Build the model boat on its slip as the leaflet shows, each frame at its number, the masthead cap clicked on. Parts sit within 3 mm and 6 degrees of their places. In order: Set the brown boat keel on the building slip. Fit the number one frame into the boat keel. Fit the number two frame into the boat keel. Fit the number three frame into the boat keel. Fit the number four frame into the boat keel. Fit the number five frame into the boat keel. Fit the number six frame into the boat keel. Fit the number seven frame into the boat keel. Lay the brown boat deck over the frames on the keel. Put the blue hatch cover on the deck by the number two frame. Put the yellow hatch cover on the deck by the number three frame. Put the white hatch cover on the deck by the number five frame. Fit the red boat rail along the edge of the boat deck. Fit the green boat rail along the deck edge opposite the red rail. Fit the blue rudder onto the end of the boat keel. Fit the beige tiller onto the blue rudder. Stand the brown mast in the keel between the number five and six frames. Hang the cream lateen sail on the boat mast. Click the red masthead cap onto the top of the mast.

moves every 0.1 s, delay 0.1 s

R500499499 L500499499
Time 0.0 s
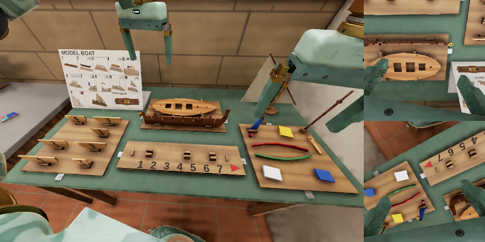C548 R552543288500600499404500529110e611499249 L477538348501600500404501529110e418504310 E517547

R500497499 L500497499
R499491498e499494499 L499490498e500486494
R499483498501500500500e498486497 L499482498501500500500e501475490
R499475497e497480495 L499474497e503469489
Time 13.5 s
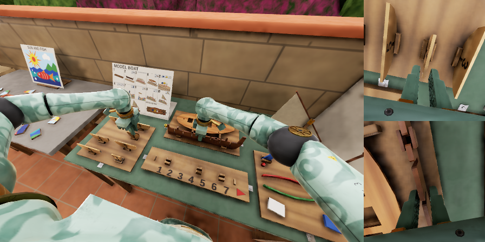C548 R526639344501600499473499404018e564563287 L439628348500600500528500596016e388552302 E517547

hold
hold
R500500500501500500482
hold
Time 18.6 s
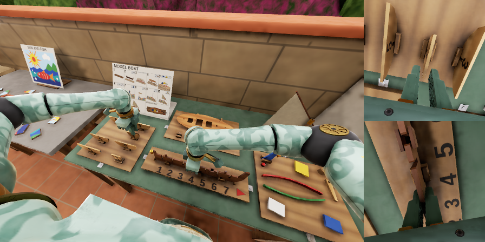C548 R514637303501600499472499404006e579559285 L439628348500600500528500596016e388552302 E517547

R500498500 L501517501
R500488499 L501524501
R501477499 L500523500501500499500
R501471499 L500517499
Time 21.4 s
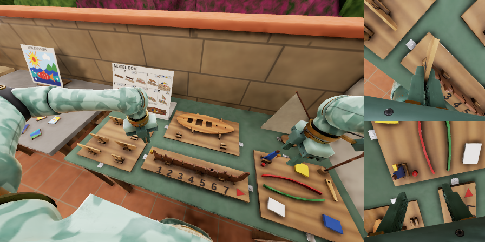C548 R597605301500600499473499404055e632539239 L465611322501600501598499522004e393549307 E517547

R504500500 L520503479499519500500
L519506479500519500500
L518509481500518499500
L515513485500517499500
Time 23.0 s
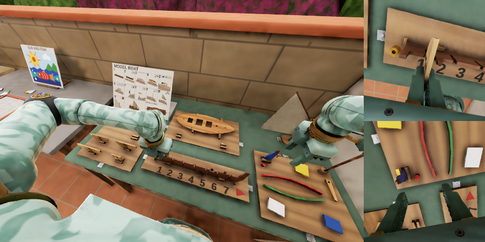C548 R599605301500600499473499404055e632540238 L478623310501600500596499472004e405559313 E517547

L499506499
L500507500
L500506500
L500505500
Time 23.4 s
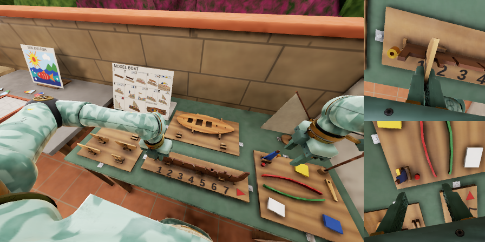C548 R599605301500600499473499404055e632540238 L478626310501600500596499472004e405561313 E517547

L500505500
L500505500
L500506500
L500506499
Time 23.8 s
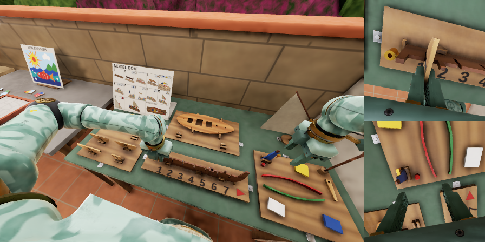C548 R599605301500600499473499404055e632540238 L478628310501600500596499472004e405562313 E517547

L500505500
L500507500
L500500500500500500500
hold
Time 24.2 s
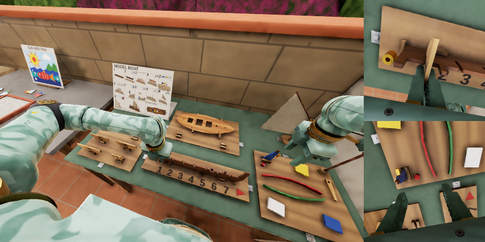C548 R599605301500600499473499404055e632540238 L478629310501600500596499472004e405563312 E517547

hold
hold
hold
hold
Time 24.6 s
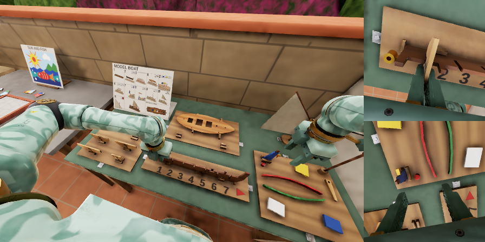C548 R599605301500600499473499404055e632540238 L478628310501600501596499472004e405563312 E517547

L500497499
L500495499
hold
L500498500
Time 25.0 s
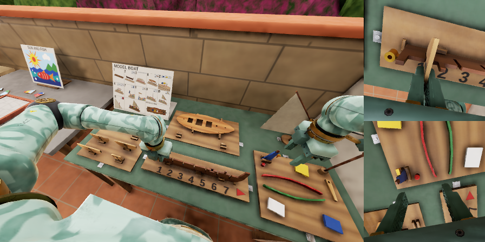C548 R599605301500600499473499404055e632540238 L478627310501600501596499472004e405562313 E517547

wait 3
L500501500
L500503500499501500500
L500504500
L500505499500500500500
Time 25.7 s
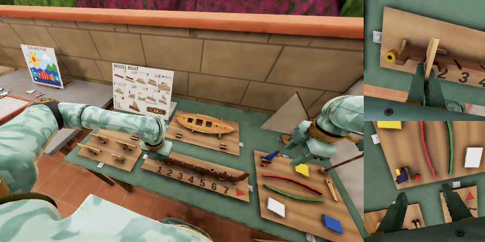C548 R599605301500600499473499404055e632540238 L478628310501600500596499472004e405562313 E517547

L500505499
L500506499
L500506500
L500505500
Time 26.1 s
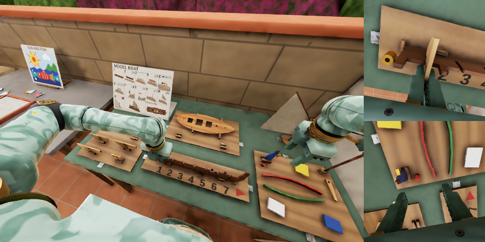C548 R599605301500600499473499404055e632540238 L478630310501600500596499472004e405564312 E517547

L500507500
L500500500
hold
hold
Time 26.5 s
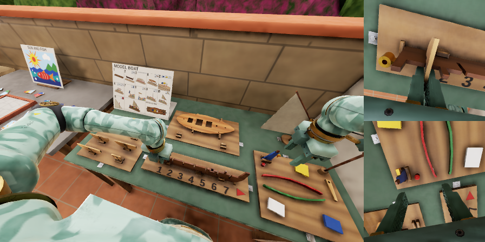C548 R599605301500600499473499404055e632540238 L478631310501600500596499472004e405564312 E517547

hold
hold
hold
hold
L500497500
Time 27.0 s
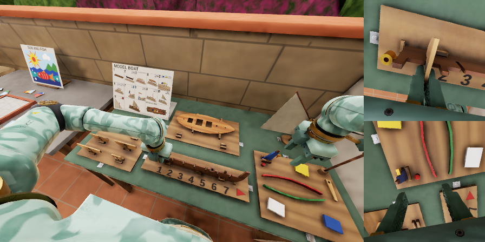C548 R599605301500600499473499404055e632540238 L478631310501600500596499472004e405564312 E517547

L500495500
hold
L500498499
hold
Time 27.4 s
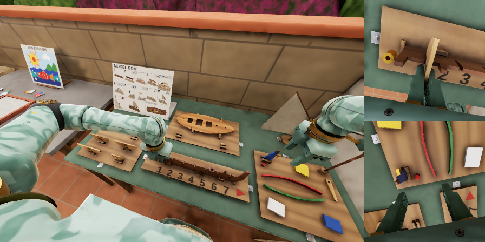C548 R599605301500600499473499404055e632540238 L478629310501600500596499472004e405563312 E517547

hold
hold
L501502499499500500500
L501504499498500501500
L500505499
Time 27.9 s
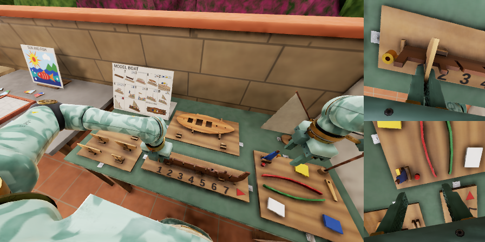C548 R599605301500600499473499404055e632540238 L478630310501600499596499472004e406563312 E517547

L500506499
L500506499
L500505499
L500505500
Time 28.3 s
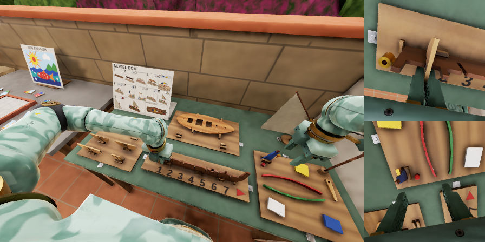C548 R599605301500600499473499404055e632540238 L478633310500600498596499472004e406565312 E517547

L500506500
L500506499
L500505499
L500504500
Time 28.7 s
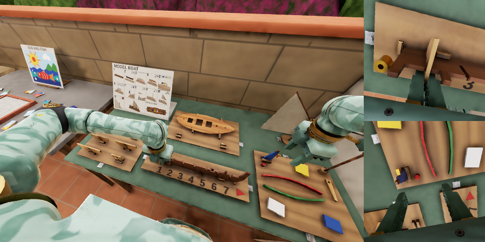C548 R599605301500600499473499404055e632540238 L478635310500600498596499472004e406566312 E517547

L500504500
hold
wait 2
L500500500500500500500
hold
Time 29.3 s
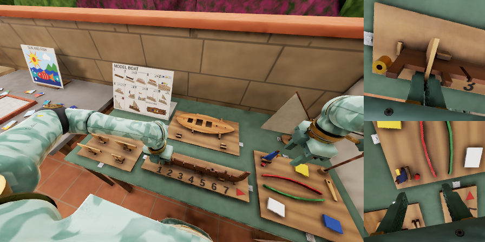C548 R599605301500600499473499404055e632540238 L478635310500600499596499472004e406567312 E517547

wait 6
L500500500500500500512
hold
hold
hold
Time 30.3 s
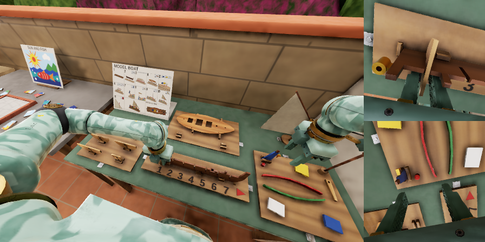C548 R599605301500600499473499404055e632540238 L478635310500600499596499472016e406567312 E517547

L500496499
L500486499
L500475499500499500500
L499466501500494500500
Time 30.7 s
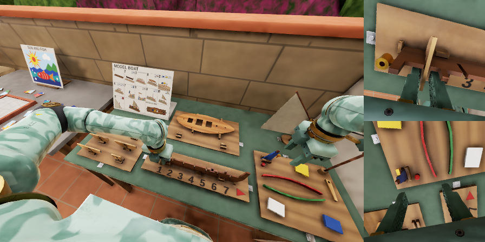C548 R599605301500600499473499404055e632540238 L478630310501600499596499473016e406564312 E517547

L497464503500488500500
L492471508500486500500
L486482513500487500500
L476491518500485500500
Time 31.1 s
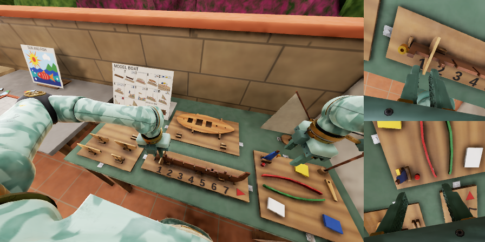C548 R599605301500600499473499404055e632540238 L475618313501600499600499490016e402556312 E517547

L469497519500483501500
L463500518500481501500
L461500516500481500500
L460500515500481500500
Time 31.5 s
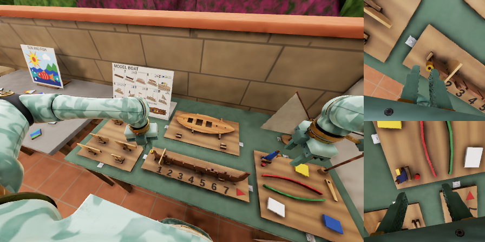C548 R599605301500600499473499404055e632540238 L460618321501600499599499517016e390552304 E517547

L460499514500481500500
L459500514500480500500
L459500514500481501500
L459500514500481501500
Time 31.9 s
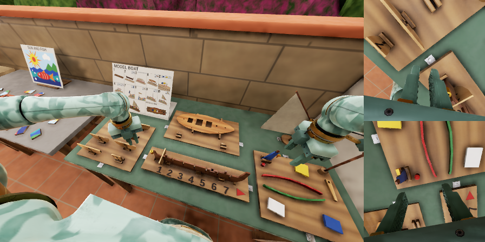C548 R599605301500600499473499404055e632540238 L445618326502600499591499540016e382549296 E517547

L460499514501481500500
L460500514501481500500
L460500514500481501500
L460501513500481501500
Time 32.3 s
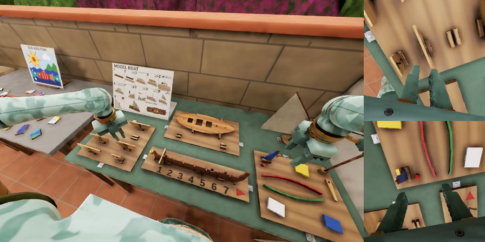C548 R599605301500600499473499404055e632540238 L428618332502600500577499564016e375546286 E517547

L460502513500481500500
L460504514501481500500
L461505514501481501500
L463507513500482501500
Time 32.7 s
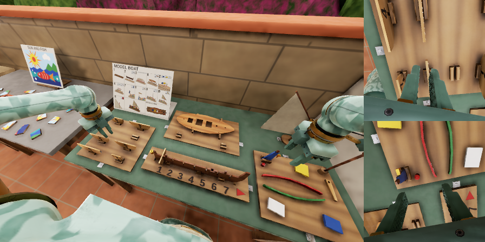C548 R599605301500600499473499404055e632540238 L409619339501600501553499585016e372543280 E517547

L466509511500483501500
L472512509501485500500
L480514506501488500500
L489515503500492501500
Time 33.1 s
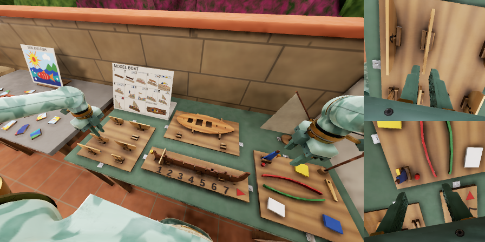C548 R599605301500600499473499404055e632540238 L398624343501600501535499594016e371544279 E517547

L496514501500495501500
L499509500500497500500
L500503500
L500500500
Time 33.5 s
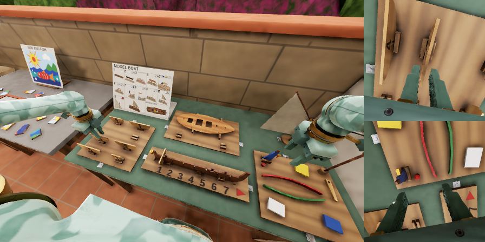C548 R599605301500600499473499404055e632540238 L396628344501600500528499596016e372545281 E517547

hold
L500502500
L500509500501500501500
L499517500
L499523500
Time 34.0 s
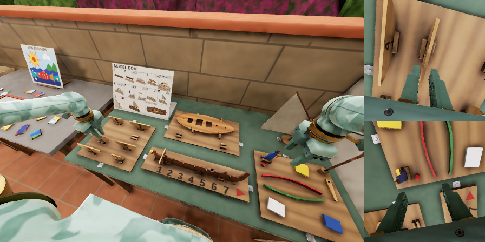C548 R599605301500600499473499404055e632540238 L396630344501600501528499596016e372546281 E517547

L500523500
L500517500
L500509500
hold
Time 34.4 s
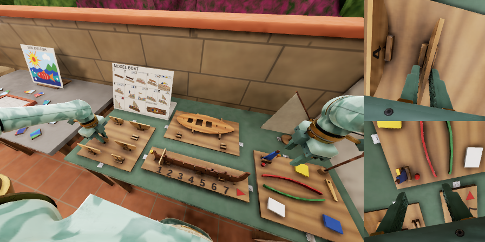C548 R599605301500600499473499404055e632540238 L396640344500600501528499596016e374549284 E517547

L500500499
L500499499500500500484
hold
hold
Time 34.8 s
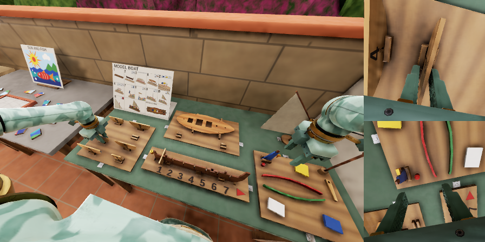C548 R599605301500600499473499404055e632540238 L396640344500600501528499596004e374549284 E517547

hold
hold
L500492500
L500481500
L500469499500501500500
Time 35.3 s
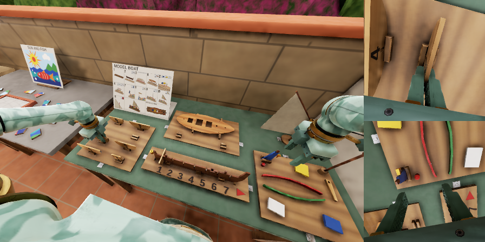C548 R599605301500600499473499404055e632540238 L396638344500600501528499596004e373548283 E517547

L501460499500504500500
L503459499500507500500
L507463497499511500500
L514471495499513500500
